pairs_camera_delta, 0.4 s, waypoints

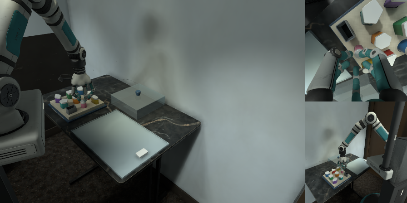R -387 -25 1182, -4 86 52, 63 -38 68, 36, tips 0 -26 147, 24 -9 146, 16 21 146, -15 21 146, -25 -8 146. Base. Camera 1455, 4 -86 -51

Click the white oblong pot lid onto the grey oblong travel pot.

position x=+64 y=+29 z=-55 rotation rx=-0.1 ry=-1.7 rz=-1.1 grip=+23 thumb thumb_x=+0 thumb_y=-12 thumb_z=+0 index index_x=+12 index_y=-3 index_z=+0 middle middle_x=+7 middle_y=+10 middle_z=+0 ring ring_x=-8 ring_y=+10 ring_z=+0 little little_x=-12 little_y=-4 little_z=+0 | base forward=+0 left=+0 turn_left=+0.0
